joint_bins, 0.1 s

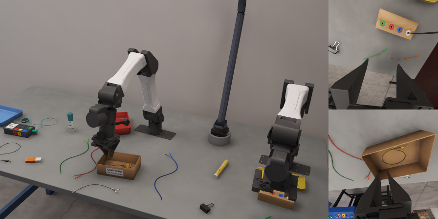R joints -3 13 100 53 91 -9, 403 -327 72, 23 -3 -97, -9 99 -5, 20. L joints 0 26 75 81 89 6, 397 292 113, -2 -2 -100, -10 100 -1, 75. Camera 1331 343 830, -81 -38 -45, -43 90 1

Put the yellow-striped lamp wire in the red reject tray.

128 129 134 120 128 127 67 128 128 128 128 128 128 255
